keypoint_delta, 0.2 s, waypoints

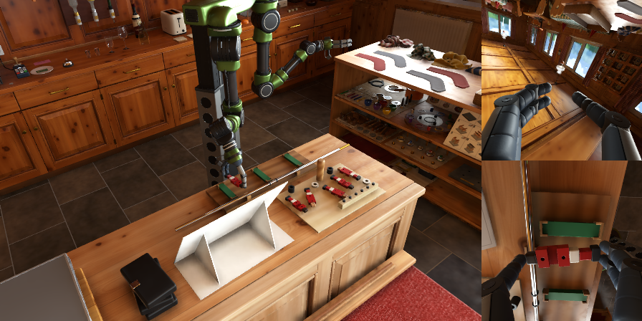R -85 1003 1277, -1 100 -2, -67 1 74, 111, tips 0 -64 146, 12 64 147, -12 64 147. L 573 724 2125, 96 -13 -25, 27 21 94, 31, tips 0 25 146, 12 -24 147, -12 -24 147. Base. Camera 1967, -3 58 81, 100 6 0

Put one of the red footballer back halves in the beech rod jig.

R480507506481500507522498501t500511502i500491502m500491502 L500500500501501504499499495t500500500i500500500m500500500 B500500500
